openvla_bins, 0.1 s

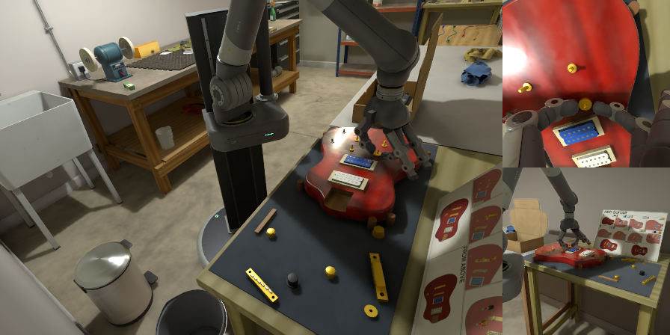R 365 -38 800, 11 81 57, 51 45 -73, 22, tips 0 -24 158, 30 125 157, 0 21 160, -30 125 157. Base. Camera 1386, -11 -81 -58

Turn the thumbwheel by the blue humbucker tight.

128 127 128 125 122 122 39 128 128 128 128 128 128 128 128 128 128 128 128 128 128 128
